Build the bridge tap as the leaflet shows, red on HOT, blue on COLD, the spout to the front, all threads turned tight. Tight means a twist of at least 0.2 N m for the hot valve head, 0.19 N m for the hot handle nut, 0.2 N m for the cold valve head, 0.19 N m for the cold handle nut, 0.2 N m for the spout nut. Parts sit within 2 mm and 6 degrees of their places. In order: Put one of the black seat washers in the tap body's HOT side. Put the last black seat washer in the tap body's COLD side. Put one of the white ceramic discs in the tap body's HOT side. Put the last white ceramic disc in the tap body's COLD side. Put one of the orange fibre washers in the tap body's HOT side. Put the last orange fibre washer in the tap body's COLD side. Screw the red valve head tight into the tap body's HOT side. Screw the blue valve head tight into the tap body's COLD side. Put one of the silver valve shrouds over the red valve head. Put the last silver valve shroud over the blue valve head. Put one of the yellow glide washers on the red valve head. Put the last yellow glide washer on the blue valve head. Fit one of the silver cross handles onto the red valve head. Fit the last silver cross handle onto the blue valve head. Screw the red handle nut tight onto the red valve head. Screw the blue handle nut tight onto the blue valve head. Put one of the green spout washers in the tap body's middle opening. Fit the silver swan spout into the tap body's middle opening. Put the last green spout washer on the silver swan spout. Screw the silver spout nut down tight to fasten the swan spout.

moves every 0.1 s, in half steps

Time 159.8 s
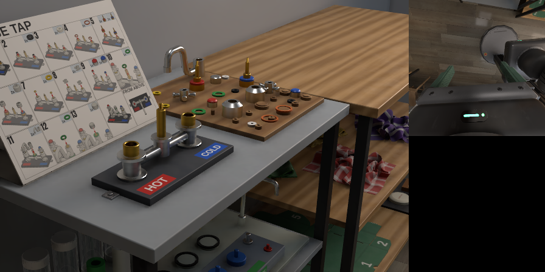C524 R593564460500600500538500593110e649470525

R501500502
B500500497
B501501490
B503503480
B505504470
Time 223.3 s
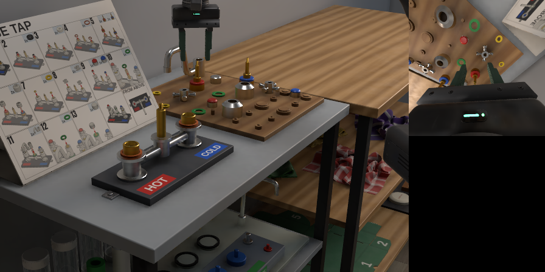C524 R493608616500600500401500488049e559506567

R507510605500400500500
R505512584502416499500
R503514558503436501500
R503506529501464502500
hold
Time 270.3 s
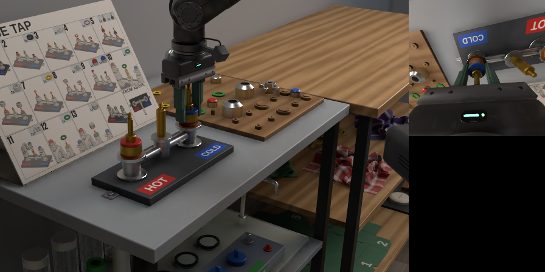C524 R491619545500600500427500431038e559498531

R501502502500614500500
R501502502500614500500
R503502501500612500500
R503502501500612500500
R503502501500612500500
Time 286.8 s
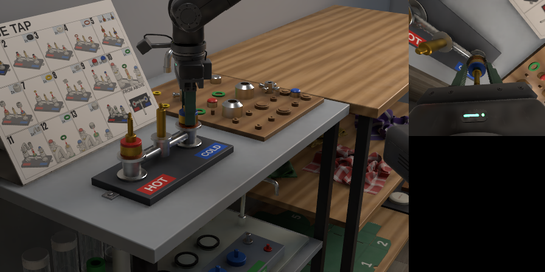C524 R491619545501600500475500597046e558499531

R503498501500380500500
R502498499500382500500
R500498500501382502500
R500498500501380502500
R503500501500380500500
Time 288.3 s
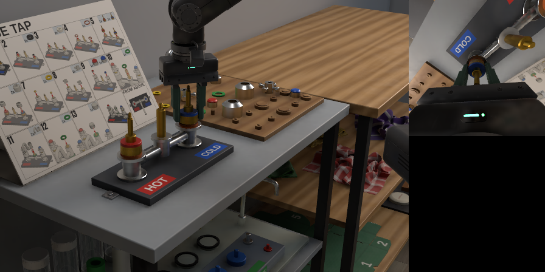C524 R491619545500600500402500481039e559499531

R503498501500616500500
R503498501500620500500
R503498501500620500500
R503498501500618500500
R503498501500618500500
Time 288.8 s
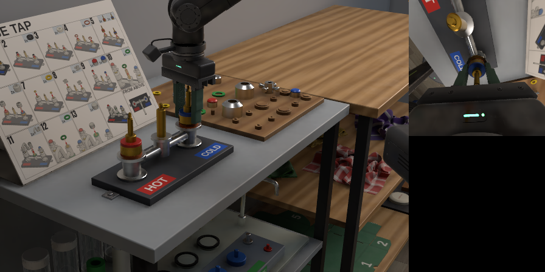C524 R490619545500600500439500580039e558499531

R503498501500620500500
R503498501500620500500
R504498501500620500500
R504498501500620500500
R504498501500618500500
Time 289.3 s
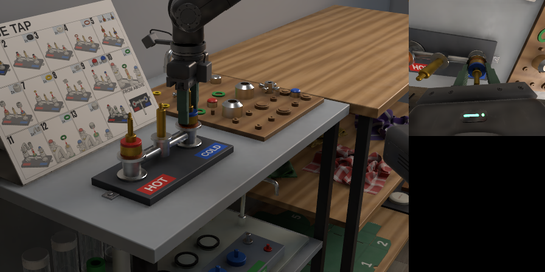C524 R490619545500600500546500589039e558499531

R504498501500618500500
R504498499500620500500
R502498499500620500500
R502498499500620500500
R502498499500620500500
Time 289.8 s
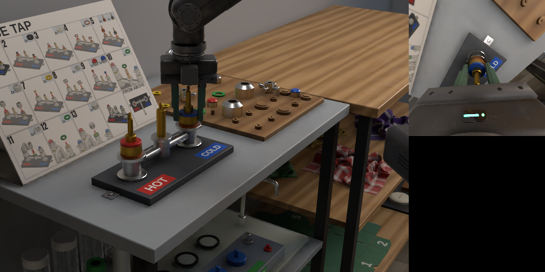C524 R491619546500600500600500497039e559499531

R502498499500620500500
R502498499500618500500
R502498499500618500500
R502498499500620500500
R502498499500612500510
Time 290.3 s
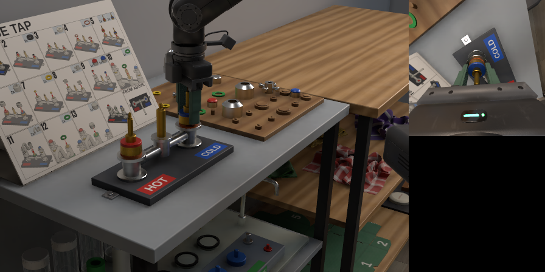C524 R491619545500600500541500409039e559499531

R502498499500570500507
hold
R502498499500504500500
hold
hold
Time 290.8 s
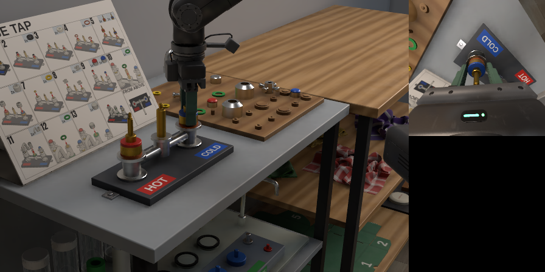C524 R491619545500600500521500402046e559499531

hold
hold
R503500501500450500500
R503500501500400500500
R503498501500382500500
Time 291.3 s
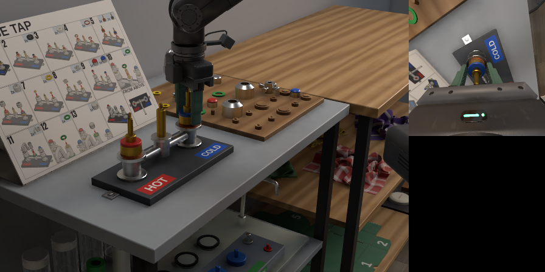C524 R491619545500600500564500423046e558499531

R503498501500380500500
R503498501500380500500
R500500500500382500500
R500500500500382500500
R503498501500380500500
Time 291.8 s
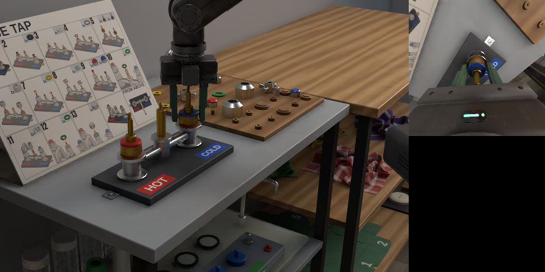C524 R491620545500600500597500524046e558499531

R503498501500380500500
R503498501500382500500
R502500499500382500500
R502498499500380500500
R502498499499380498500
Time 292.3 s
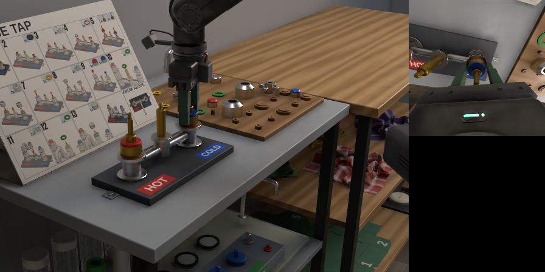C524 R491619545500600500520500598046e559499531

R503498501500382500500
R503500501500382500500
R503498501500380500500
R500500500500380500500
R500498500500382500500
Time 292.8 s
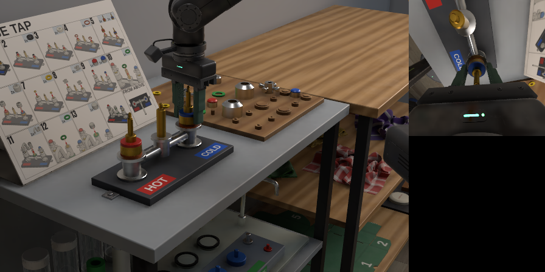C524 R491619546500600500428500569046e558499531

R502498499500382500500
R503498501500380500500
R503500501500380500500
R503500501500382500500
R502498499500382500500
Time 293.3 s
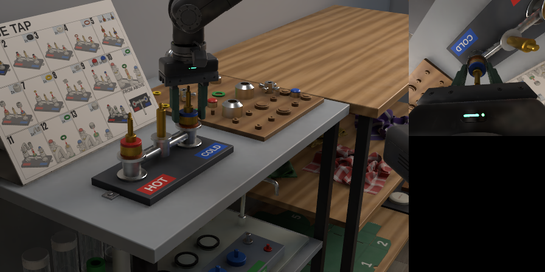C524 R491620546501600500411501455046e558499531

R502498499500390500460
R502498499499430503460
R501500502498474501460
R501498502500496500500
R503500501502500499461
